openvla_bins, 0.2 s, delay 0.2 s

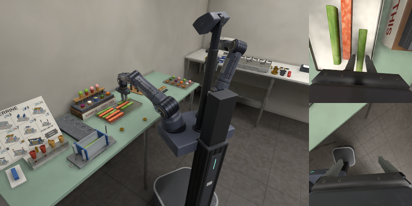R 485 -284 1653, -3 86 50, 90 -20 40, 110. L -275 -28 1739, -2 86 51, -82 -31 48, 30. Base. Camera 888, 3 -86 -50

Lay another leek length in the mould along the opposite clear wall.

128 128 128 128 128 128 255 128 126 127 128 128 128 0 128 128 128
